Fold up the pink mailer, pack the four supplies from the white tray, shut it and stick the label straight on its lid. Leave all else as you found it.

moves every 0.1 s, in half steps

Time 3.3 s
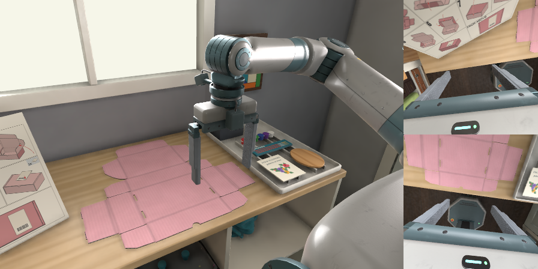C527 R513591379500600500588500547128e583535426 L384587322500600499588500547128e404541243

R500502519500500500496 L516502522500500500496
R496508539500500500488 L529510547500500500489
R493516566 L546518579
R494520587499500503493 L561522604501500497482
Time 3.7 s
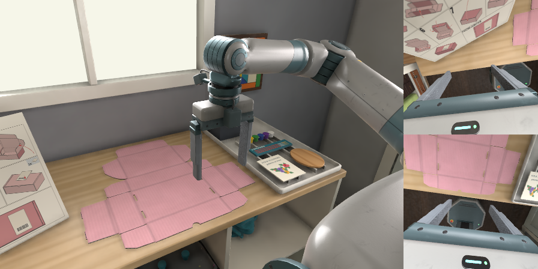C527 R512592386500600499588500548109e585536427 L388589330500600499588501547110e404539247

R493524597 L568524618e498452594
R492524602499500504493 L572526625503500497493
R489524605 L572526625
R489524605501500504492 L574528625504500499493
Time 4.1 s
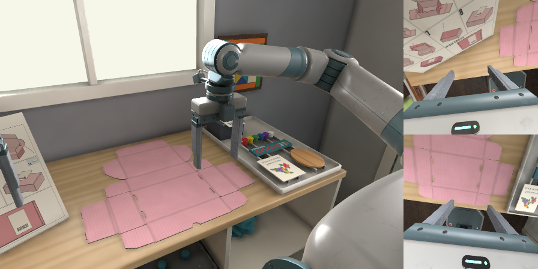C527 R510596401499600498588502548094e590542429 L399593349501600499588499547096e403532262

R489524605 L573528627e512466621
R489524605501500502493 L573528627503500497493
R491524603501500502500 L575528629
R491524604501500502493 L573528627503498497493
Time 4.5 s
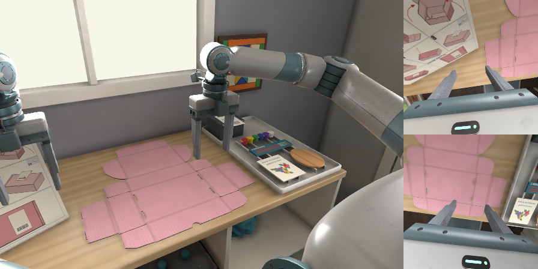C527 R508600418498600498588503548080e592546431 L410598369502600500588498547082e405527281

R491524604501500504500 L573528627e529490629
R491524604501500504493 L573526627504500499493e536492629
R491522604 L573526627504500499500
R491524604501500504493 L575528627504500499493
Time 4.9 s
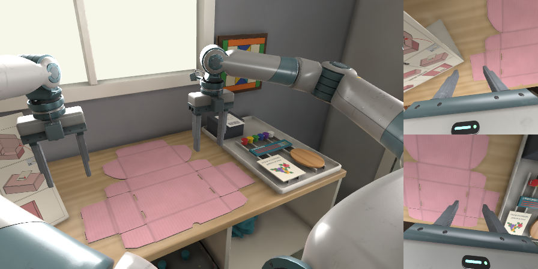C527 R506604434497600497588504548066e593550431 L420602389503600501588497547068e410525301

R491530603e485516499 L573530627
R490540596 L572536624504500499496
R492556577 L563554610
R495572554 L551576588e539546595
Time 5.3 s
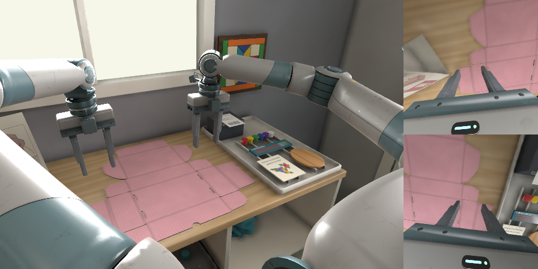C527 R505611448496600497588505548066e590553431 L431609408504600502588496547064e418528320

R495572529501500502500 L534582556502500499500e525546568
R498560513501500502497 L518572528e512540540
R499536504 L507546508e504524518
Le501516508
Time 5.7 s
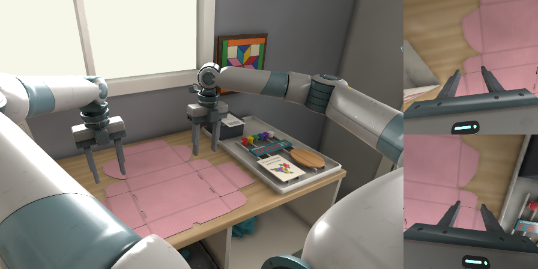C527 R504620451495600497588505548063e590559432 L434620413504600502588495547064e420534328

hold
hold
hold
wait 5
R502496495 L501496497
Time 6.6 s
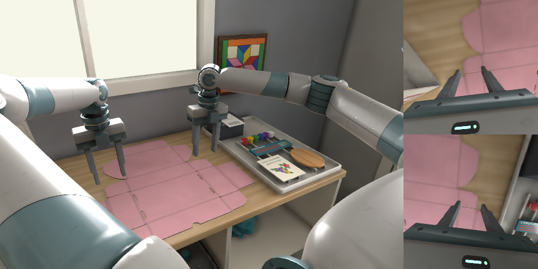C527 R504621451495600497588506548063e590559432 L434620413504600502588495547064e420534328

hold
hold
hold
hold
R497520499 L502522499
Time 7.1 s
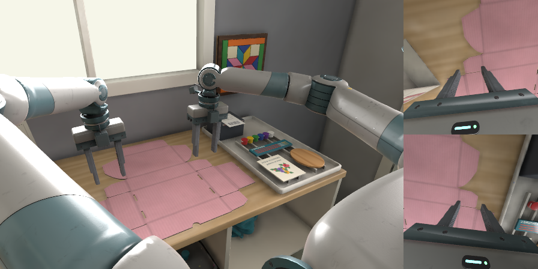C527 R504621451495600497588506548063e590559432 L434620413504600502588495547064e420534328

R494544500 L500546500
R493560498 L500562500
R495562498 L500562500
R497548497 L504550501
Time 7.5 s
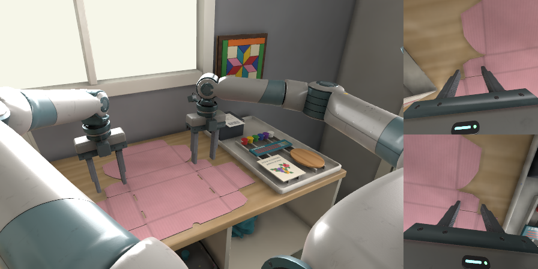C527 R503629451495600497588505548063e589564432 L434629413504600502588495547064e420539329

R496536495 L509536501
R491520492 L514520504e508512516
R486510490 L517510507e512502517
R483504489 L518502509e512502517
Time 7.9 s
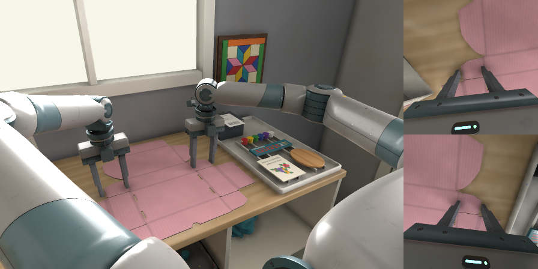C527 R502632450496600498588505548064e588566431 L435632414504600502588496547065e420540330

R483502489 L517500507e509504514
R486500490 L513498506
R491496492 L510494503
R491488492 L509486501
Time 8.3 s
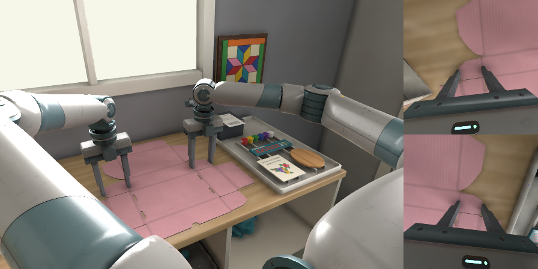C527 R501632450496600498588504548064e586566431 L436632414503600502588497548065e421540332

R493478492 L509476501
R490466491 L511466502
R488456489 L516458505
R483452487 L522452507
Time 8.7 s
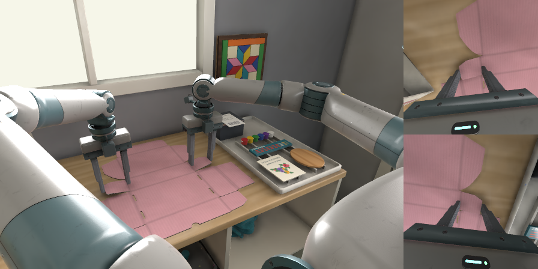C527 R500628450496600498588504548065e586564431 L436628414503600502588497548065e421538331

R483454487 L522454509
R499470496 L504468501
R519490506e518494504 L483490489e492502488
R530518515 L471518482e486512484
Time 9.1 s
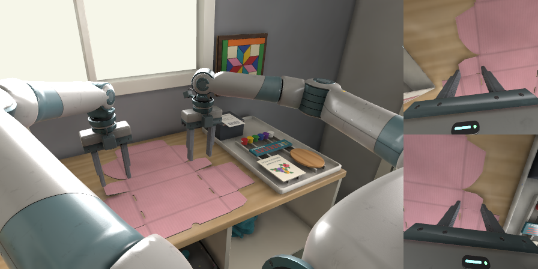C527 R500624449496600498588505548063e586561431 L437624415504600502588496547064e421536331

R533534516 L470536481
R520542508 L485542488
R506540500 L497540497
R489528491 L515528506
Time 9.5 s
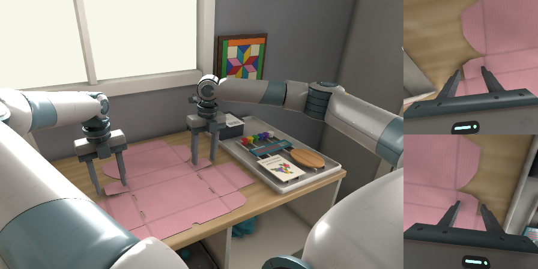C527 R503630451495600497588506548063e589564432 L434630413504600502588495547064e419539329

R476514485 L527512512
R473490484 L530488515
R476470485 L527470512
R475452483 L527452512
